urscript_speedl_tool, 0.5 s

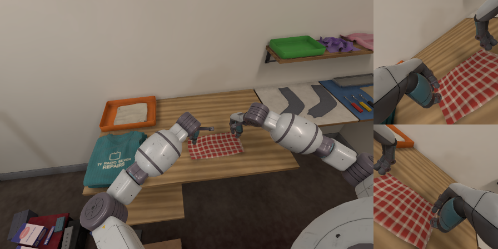R 218 791 710, 2 100 -2, -22 2 98, 15, tips 22 40 153, 30 75 155, 6 75 154. L -12 792 678, 1 100 -3, 3 -3 -100, 15, tips 22 -40 153, 30 -75 155, 6 -75 155. Base. Camera 1660, -5 71 71, 100 6 0

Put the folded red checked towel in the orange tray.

speedl(in_tool([0.007, 0.001, 0.079, -0.16, 0.00, -0.01]), a=5) # right
rq_move(226) # right
set_thumb([0.000, -0.004, 0.003]) # right
set_index([0.000, 0.005, 0.002]) # right
set_middle([0.000, 0.002, 0.001]) # right
speedl(in_tool([0.009, -0.002, 0.079, 0.16, 0.00, 0.00]), a=5) # left
rq_move(226) # left
set_thumb([0.000, 0.001, 0.001]) # left
set_index([0.000, -0.003, 0.001]) # left
set_middle([-0.001, -0.003, 0.001]) # left
set_base([0.000, 0.000, 0.000])
